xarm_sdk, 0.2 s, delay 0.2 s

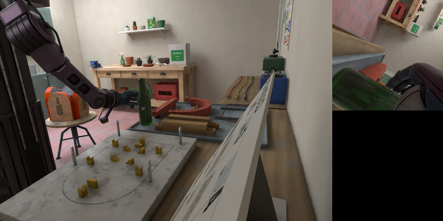R 442 28 88, 93 15 -34, -16 99 0, 48, tips 14 8 105, 18 68 105, 3 69 105, -11 68 102, -23 66 91. Base. Camera 598 -806 321, -7 95 -29, 100 6 -6
arm.set_servo_cartesian([441.8, 28.4, 87.7, -179.7, 70.2, -170.5])
arm.set_gripper_position(506)
arm.move_thumb(13.5, 8.0, 104.5)
arm.move_index(17.7, 68.3, 105.3)
arm.move_middle(3.1, 68.9, 105.4)
arm.move_ring(-10.5, 68.5, 102.4)
arm.move_little(-23.2, 65.7, 91.3)
base.move(0.0, 0.0, 0.0)

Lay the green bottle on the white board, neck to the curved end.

arm.set_servo_cartesian([441.2, 7.9, 125.1, -190.3, 65.2, -186.8])
arm.set_gripper_position(341)
arm.move_thumb(13.0, 29.5, 101.5)
arm.move_index(16.9, 56.3, 104.2)
arm.move_middle(3.1, 62.7, 104.1)
arm.move_ring(-10.5, 65.7, 101.4)
arm.move_little(-22.9, 64.1, 91.4)
